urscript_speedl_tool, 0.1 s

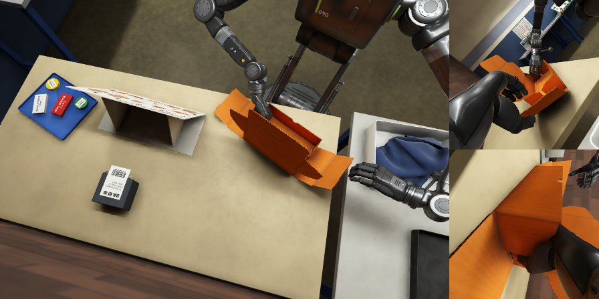R 96 988 422, -47 64 -60, 79 0 -62, 0, tips 14 39 123, 21 51 125, 5 51 125, -12 50 121, -27 50 110. L 429 865 196, -48 85 22, 63 51 -59, 41, tips 15 -19 124, 21 -75 125, 4 -75 125, -12 -75 122, -28 -77 109. Base. Camera 1818, -2 95 32, 100 2 0

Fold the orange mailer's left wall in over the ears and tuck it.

speedl(in_tool([0.000, 0.000, 0.000, 0.00, 0.00, 0.00]), a=5) # right
rq_move(255) # right
set_thumb([0.000, 0.000, 0.000]) # right
set_index([0.000, 0.000, 0.000]) # right
set_middle([0.002, 0.010, 0.018]) # right
set_ring([0.000, 0.000, 0.000]) # right
set_little([0.000, 0.000, 0.000]) # right
speedl(in_tool([0.003, 0.100, 0.089, -0.39, 0.07, 0.02]), a=5) # left
rq_move(145) # left
set_thumb([0.000, 0.000, 0.000]) # left
set_index([0.000, 0.000, 0.000]) # left
set_middle([0.000, 0.000, 0.000]) # left
set_ring([0.000, 0.000, 0.000]) # left
set_little([0.000, 0.000, 0.000]) # left
set_base([0.000, 0.000, 0.00])
